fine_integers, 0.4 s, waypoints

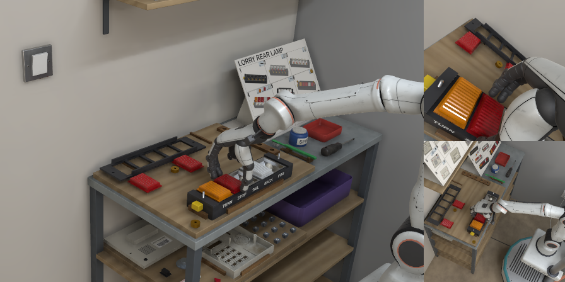R 593 114 81, 1 -1 -100, 100 9 1, 79, tips 21 16 177, 34 116 178, 9 117 178, -14 57 90, -30 54 80. Camera -462 1258 969, 63 -63 -45, -68 -73 7
59293,11431,8139,21120,23016,-49,7915,2076,1580,17676,3399,11585,17750,921,11666,17797,-1392,5674,9049,-3027,5437,8044

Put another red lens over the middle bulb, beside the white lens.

59368,11492,9863,21120,23014,-49,7926,2088,1614,17676,3395,11568,17752,918,11689,17799,-1391,5739,9266,-2993,5454,8354
